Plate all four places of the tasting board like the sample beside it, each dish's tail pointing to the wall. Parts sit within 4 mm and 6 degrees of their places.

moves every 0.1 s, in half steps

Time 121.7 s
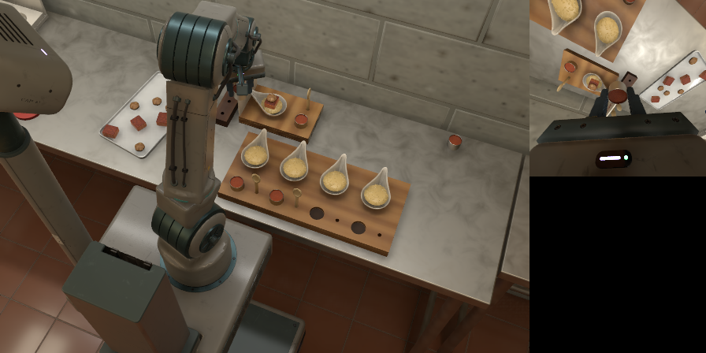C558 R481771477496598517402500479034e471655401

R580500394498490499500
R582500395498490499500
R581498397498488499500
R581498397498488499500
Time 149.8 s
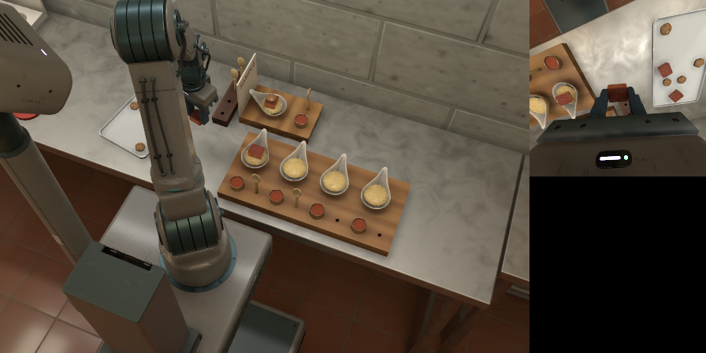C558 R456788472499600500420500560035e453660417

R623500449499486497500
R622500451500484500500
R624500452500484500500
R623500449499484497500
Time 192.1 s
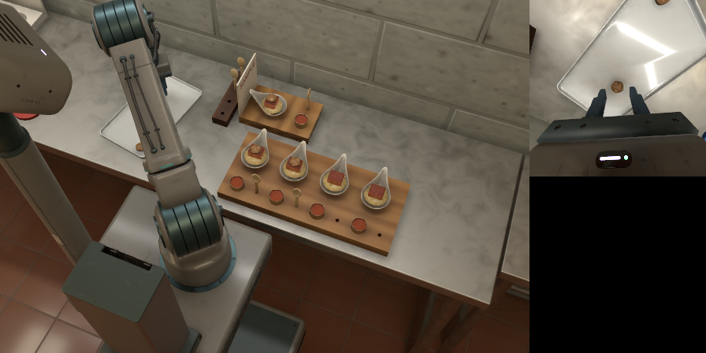C558 R418812511500600500405500469042e431690451

R500504500
R502512501
R502522501
R502526501
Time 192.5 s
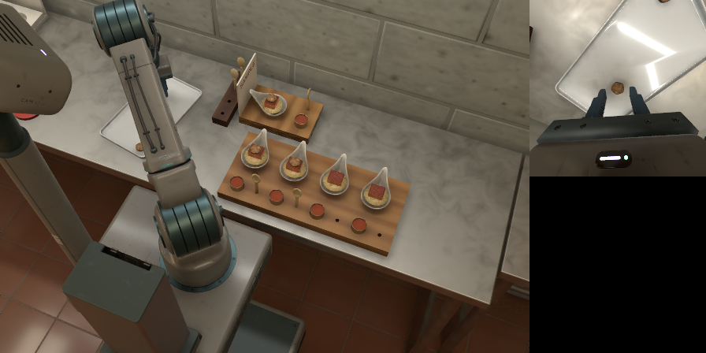C558 R419814511500600500405500469042e431691452

R500526500
R500520500
R500512500
hold
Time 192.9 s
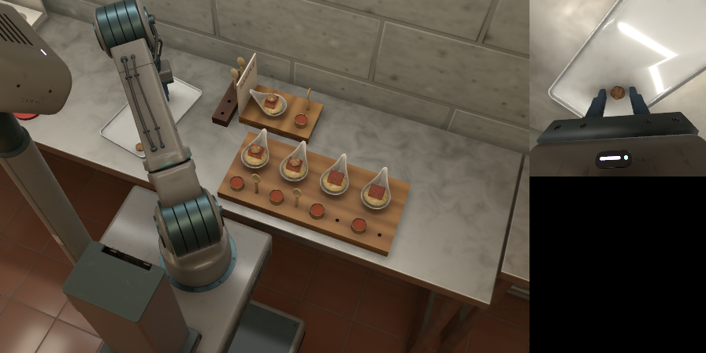C558 R419819511500600500405500469042e430694454

hold
R500500500500502500481
hold
hold
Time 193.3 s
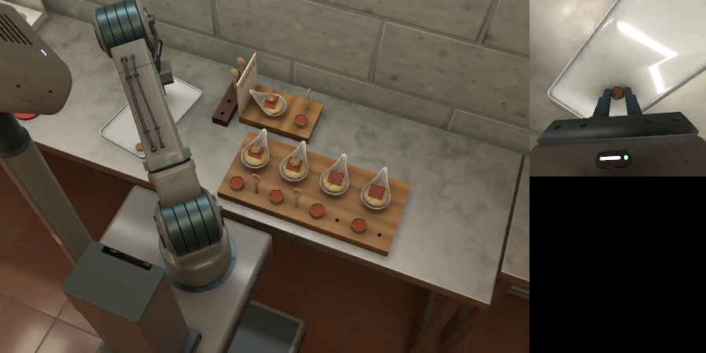C558 R419819511500600500405500470025e430694454

hold
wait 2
R501496498
R506490496
R522476487
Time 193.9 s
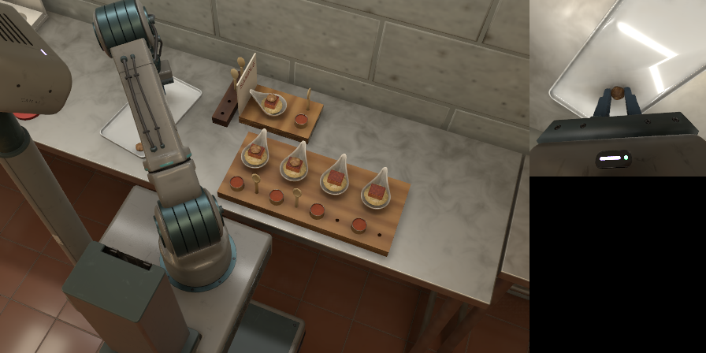C558 R419818511500600500405500470024e431693454

R542462476500498500500
R570452459
R593448444500498500500
R607448435
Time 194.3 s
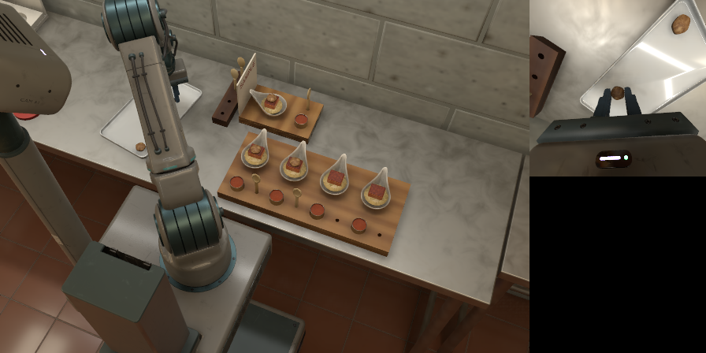C558 R432809503500600500405500469024e439682447

R611448432500498500500
R612448432498496499500
R612448432
R612454432498498499500
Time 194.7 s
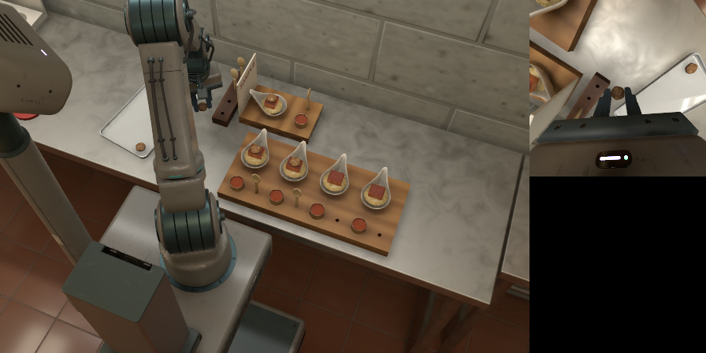C558 R456798489500600500406500467024e454669434

R611464432
R612478434500498500500e543474455
R612490434
R611496432498498499500
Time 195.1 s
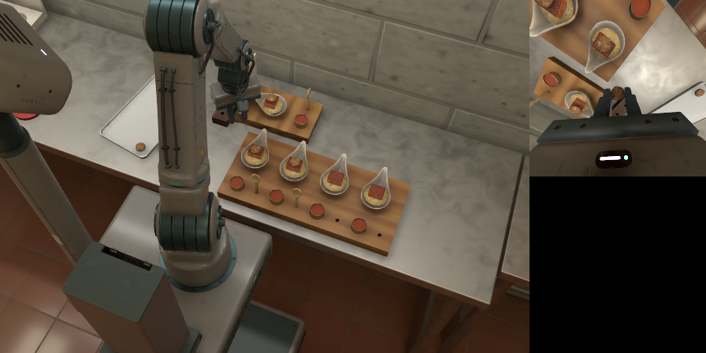C558 R480792474500600501406500466024e464663423

R611498432498498499500
R612500432498496499500
R612500432
R611500432
